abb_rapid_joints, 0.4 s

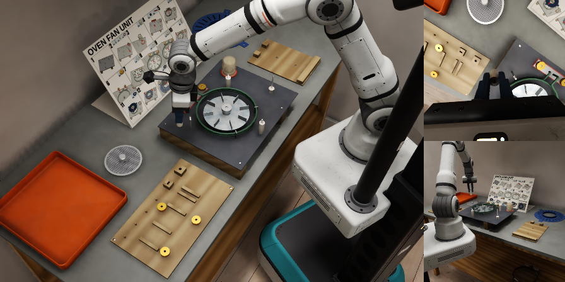R joints -55 27 99 1 48 -8, 378 462 191, 5 10 -99, 89 -46 0, 16. Torso joints 493. Base. Camera -402 826 1170, 52 -32 -79, -52 -85 0
MoveAbsJ [-55.1,27.2,99.0,1.4,47.8,-8.3], vmax, fine, tool0;
g_MoveTo 16.1;
Set_torso [492.8];
Set_base [0.0,0.0,0.0];

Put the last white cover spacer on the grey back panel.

MoveAbsJ [-49.1,24.6,102.6,1.6,47.3,-15.5], vmax, fine, tool0;
g_MoveTo 0.0;
Set_base [-0.1,0.0,0.0];
